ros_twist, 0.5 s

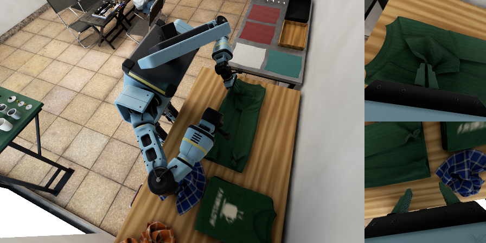R 372 -206 1011, 0 0 -100, 1 -100 0, 69. L 426 284 863, 63 1 -78, 1 -100 0, 5. Base. Camera 439 -593 1852, -24 45 -86, 92 38 -5

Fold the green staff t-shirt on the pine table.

right_twist: {linear: {x: 0.000, y: 0.000, z: 0.000}, angular: {x: 0.00, y: 0.00, z: 0.00}}
right_gripper: {position: 0.069}
left_twist: {linear: {x: -0.007, y: 0.002, z: -0.016}, angular: {x: -0.01, y: -0.10, z: 0.00}}
left_gripper: {position: 0.006}
cmd_vel: {linear: {x: 0.000, y: 0.000}, angular: {z: 0.000}}
